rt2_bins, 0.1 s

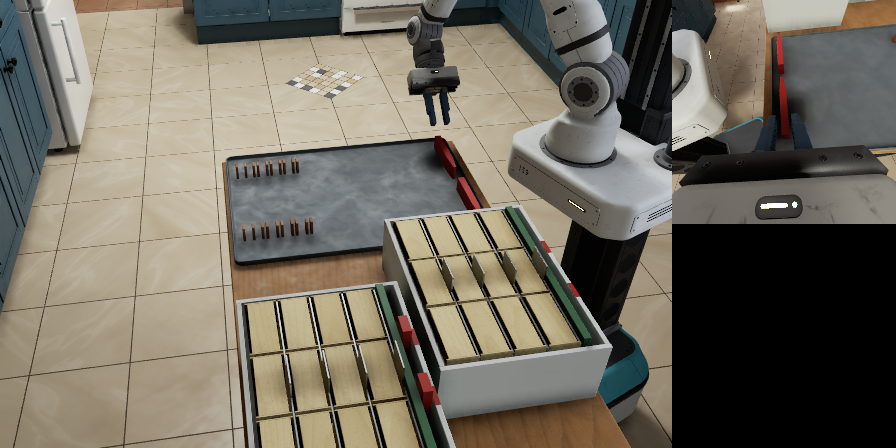R 272 -226 79, 30 72 -62, 93 -38 1, 21. Base. Camera 1212 848 876, -41 -67 -62, -85 53 0

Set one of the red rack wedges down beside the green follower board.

0 128 128 119 128 128 128 207 128 128 128
